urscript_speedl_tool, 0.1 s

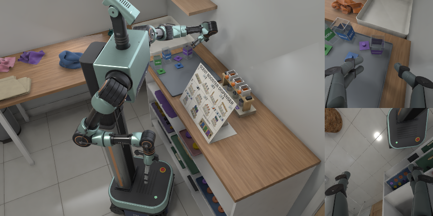R -132 1274 806, -2 99 -11, 30 11 95, 126, tips 0 -75 146, 12 74 147, -12 74 147. L 199 1126 1791, -33 79 51, 79 -7 61, 69, tips 0 44 146, 12 -43 147, -12 -43 147. Base. Camera 1315, -4 71 71, 100 6 0

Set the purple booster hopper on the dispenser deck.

speedl(in_tool([0.000, 0.000, 0.000, 0.00, 0.00, 0.00]), a=5) # right
rq_move(0) # right
set_thumb([0.000, 0.000, 0.000]) # right
set_index([0.000, 0.000, 0.000]) # right
set_middle([0.000, 0.000, 0.000]) # right
speedl(in_tool([0.044, -0.005, 0.150, 0.26, 0.37, 0.11]), a=5) # left
rq_move(115) # left
set_thumb([0.000, 0.000, 0.000]) # left
set_index([0.000, 0.000, 0.000]) # left
set_middle([0.000, 0.000, 0.000]) # left
set_base([0.000, 0.000, 0.00])
